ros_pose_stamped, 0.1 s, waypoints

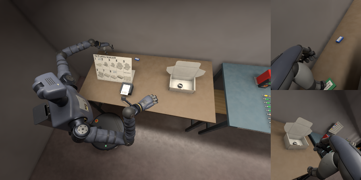R 573 -256 1213, 40 7 -92, 90 15 40, 47, tips 15 16 124, 21 78 125, 4 78 125, -13 78 122, -27 80 109. L 535 563 1029, 17 -16 -97, -97 -19 -14, 69, tips 15 -5 124, 21 -89 125, 4 -89 125, -12 -89 122, -28 -91 108. Base. Camera 406 -525 2022, 13 44 -89, 88 -47 -10
right_pose: {position: {x: 0.5733, y: -0.2563, z: 1.2135}, orientation: {x: 0.633, y: 0.746, z: 0.158, w: 0.132}}
right_gripper: {position: 0.0468}
right_thumb: {thumb_x: 0.0149, thumb_y: 0.0161, thumb_z: 0.1242}
right_index: {index_x: 0.0210, index_y: 0.0777, index_z: 0.1250}
right_middle: {middle_x: 0.0036, middle_y: 0.0782, middle_z: 0.1251}
right_ring: {ring_x: -0.0126, ring_y: 0.0782, ring_z: 0.1215}
right_little: {little_x: -0.0274, little_y: 0.0800, little_z: 0.1094}
left_pose: {position: {x: 0.5349, y: 0.5632, z: 1.0286}, orientation: {x: 0.761, y: -0.638, z: 0.115, w: 0.007}}
left_gripper: {position: 0.0688}
left_thumb: {thumb_x: 0.0153, thumb_y: -0.0050, thumb_z: 0.1239}
left_index: {index_x: 0.0209, index_y: -0.0887, index_z: 0.1250}
left_middle: {middle_x: 0.0040, middle_y: -0.0889, middle_z: 0.1253}
left_ring: {ring_x: -0.0122, ring_y: -0.0895, ring_z: 0.1217}
left_little: {little_x: -0.0276, little_y: -0.0909, little_z: 0.1085}
base: {forward: 0.0000, left: 0.0000, turn_left: 0.000}

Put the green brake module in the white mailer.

right_pose: {position: {x: 0.5734, y: -0.2568, z: 1.2133}, orientation: {x: 0.631, y: 0.749, z: 0.157, w: 0.127}}
right_gripper: {position: 0.0465}
right_thumb: {thumb_x: 0.0149, thumb_y: 0.0159, thumb_z: 0.1242}
right_index: {index_x: 0.0210, index_y: 0.0778, index_z: 0.1249}
right_ring: {ring_x: -0.0125, ring_y: 0.0782, ring_z: 0.1215}
right_little: {little_x: -0.0275, little_y: 0.0802, little_z: 0.1094}
left_pose: {position: {x: 0.5317, y: 0.5919, z: 0.9648}, orientation: {x: 0.783, y: -0.612, z: 0.104, w: 0.034}}
left_thumb: {thumb_x: 0.0155, thumb_y: -0.0046, thumb_z: 0.1239}
left_index: {index_x: 0.0209, index_y: -0.0881, index_z: 0.1253}
left_middle: {middle_x: 0.0041, middle_y: -0.0887, middle_z: 0.1254}
left_ring: {ring_x: -0.0122, ring_y: -0.0893, ring_z: 0.1217}
left_little: {little_x: -0.0277, little_y: -0.0907, little_z: 0.1086}
